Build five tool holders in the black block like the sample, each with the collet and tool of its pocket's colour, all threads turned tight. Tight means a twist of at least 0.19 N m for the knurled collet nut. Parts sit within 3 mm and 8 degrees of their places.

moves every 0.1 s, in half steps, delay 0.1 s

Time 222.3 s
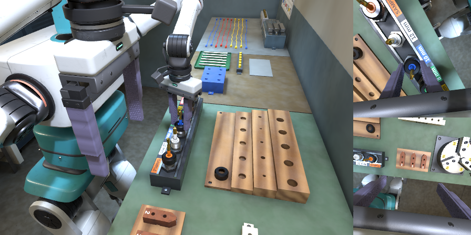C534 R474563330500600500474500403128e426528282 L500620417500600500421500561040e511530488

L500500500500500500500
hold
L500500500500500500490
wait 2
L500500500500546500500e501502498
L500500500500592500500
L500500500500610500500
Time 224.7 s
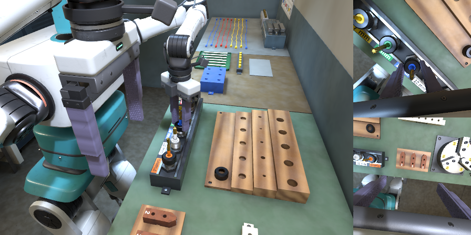C534 R474563330500600500474500403128e426528282 L499620417499600500556500417040e516546490

L502500501498612499500
L501500498501610498500e504508498
L501500498501610498500
L501500498500612500500
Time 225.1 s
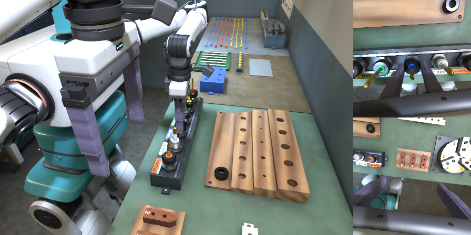C534 R474563330500600500474500403128e426528282 L499620417500600500476500403040e517548490

L501500498498612499500e501510503
L501500498498612499500
L501500498500604500510
L501500498500564500500
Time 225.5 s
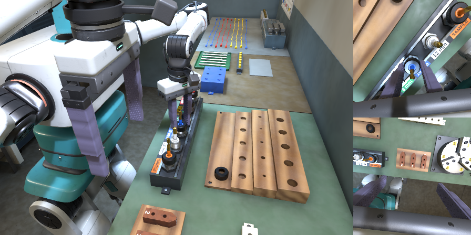C534 R474563330500600500474500403128e426528282 L499620417500600500412500453040e517551490

hold
L500500500498504499500
hold
hold
